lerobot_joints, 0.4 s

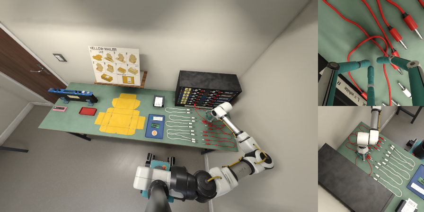R joints 71 67 -78 101 76 -75 -78, 603 -422 857, 18 4 -98, -39 92 -3, 13, tips 0 -8 199, 18 11 199, -9 4 200. Torso joints 352. Base. Camera 75 1 1861, 50 9 -86, 16 -99 -1
{"j1.pos": 71.1, "j2.pos": 67.1, "j3.pos": -77.9, "j4.pos": 101.3, "j5.pos": 76.4, "j6.pos": -74.6, "j7.pos": -78.5, "grip.pos": 8, "thumb_x.pos": 0.0, "thumb_y.pos": -8.3, "thumb_z.pos": 199.2, "index_x.pos": 18.4, "index_y.pos": 11.0, "index_z.pos": 199.1, "middle_x.pos": -8.5, "middle_y.pos": 4.4, "middle_z.pos": 199.5, "t1.pos": 351.5, "forward.pos": 0.0, "left.pos": 0.0, "turn_left.pos": 0.0}

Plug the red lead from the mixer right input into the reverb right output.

{"j1.pos": 74.1, "j2.pos": 69.2, "j3.pos": -75.9, "j4.pos": 93.2, "j5.pos": 83.5, "j6.pos": -83.1, "j7.pos": -99.7, "grip.pos": 7, "thumb_x.pos": 0.0, "thumb_y.pos": -8.3, "thumb_z.pos": 199.2, "index_x.pos": 17.9, "index_y.pos": 10.9, "index_z.pos": 198.7, "middle_x.pos": -7.1, "middle_y.pos": 3.9, "middle_z.pos": 199.7, "t1.pos": 351.5, "forward.pos": -0.1, "left.pos": 0.0, "turn_left.pos": 0.0}
